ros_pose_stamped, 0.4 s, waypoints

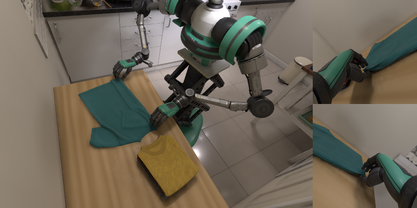R 454 -200 809, 57 5 -82, 82 1 57, 19, tips 15 30 124, 21 64 126, 4 64 125, -13 65 122, -27 66 109. L 443 176 808, 58 3 -81, -81 -3 -58, 19, tips 15 -30 124, 21 -64 126, 4 -64 125, -13 -65 121, -27 -66 109. Base. Camera 749 517 1485, -43 -49 -76, -82 56 11
right_pose: {position: {x: 0.4540, y: -0.2002, z: 0.8092}, orientation: {x: 0.665, y: 0.684, z: 0.226, w: 0.197}}
right_gripper: {position: 0.0190}
right_thumb: {thumb_x: 0.0149, thumb_y: 0.0298, thumb_z: 0.1239}
right_index: {index_x: 0.0210, index_y: 0.0637, index_z: 0.1255}
right_middle: {middle_x: 0.0037, middle_y: 0.0638, middle_z: 0.1252}
right_ring: {ring_x: -0.0125, ring_y: 0.0646, ring_z: 0.1215}
right_little: {little_x: -0.0273, little_y: 0.0663, little_z: 0.1094}
left_pose: {position: {x: 0.4433, y: 0.1756, z: 0.8078}, orientation: {x: -0.687, y: 0.660, z: -0.208, w: 0.222}}
left_gripper: {position: 0.0188}
left_thumb: {thumb_x: 0.0148, thumb_y: -0.0300, thumb_z: 0.1245}
left_index: {index_x: 0.0207, index_y: -0.0635, index_z: 0.1255}
left_middle: {middle_x: 0.0039, middle_y: -0.0641, middle_z: 0.1253}
left_ring: {ring_x: -0.0128, ring_y: -0.0646, ring_z: 0.1215}
left_little: {little_x: -0.0274, little_y: -0.0664, little_z: 0.1093}
base: {forward: 0.0000, left: 0.0000, turn_left: 0.000}

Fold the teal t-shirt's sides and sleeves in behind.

right_pose: {position: {x: 0.4515, y: -0.2002, z: 0.8125}, orientation: {x: 0.665, y: 0.684, z: 0.226, w: 0.197}}
right_gripper: {position: 0.0288}
right_thumb: {thumb_x: 0.0148, thumb_y: 0.0247, thumb_z: 0.1242}
right_index: {index_x: 0.0210, index_y: 0.0691, index_z: 0.1255}
right_middle: {middle_x: 0.0037, middle_y: 0.0694, middle_z: 0.1251}
right_ring: {ring_x: -0.0125, ring_y: 0.0699, ring_z: 0.1216}
right_little: {little_x: -0.0277, little_y: 0.0716, little_z: 0.1094}
left_pose: {position: {x: 0.4409, y: 0.1755, z: 0.8113}, orientation: {x: -0.687, y: 0.660, z: -0.208, w: 0.222}}
left_gripper: {position: 0.0281}
left_thumb: {thumb_x: 0.0148, thumb_y: -0.0257, thumb_z: 0.1245}
left_index: {index_x: 0.0212, index_y: -0.0677, index_z: 0.1256}
left_middle: {middle_x: 0.0039, middle_y: -0.0685, middle_z: 0.1253}
left_ring: {ring_x: -0.0129, ring_y: -0.0690, ring_z: 0.1215}
left_little: {little_x: -0.0274, little_y: -0.0709, little_z: 0.1093}
